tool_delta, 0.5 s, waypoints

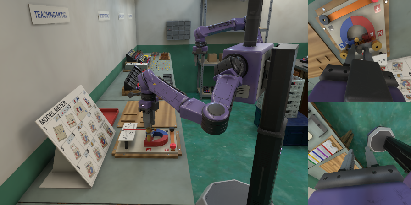R 307 313 1566, 0 100 0, 93 0 -37, 35. L -32 460 944, 0 100 0, -54 0 -84, 27. Base. Camera 558, -1 35 94, 100 2 0

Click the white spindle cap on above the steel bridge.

R500500500500500500500 L519545429500500480532
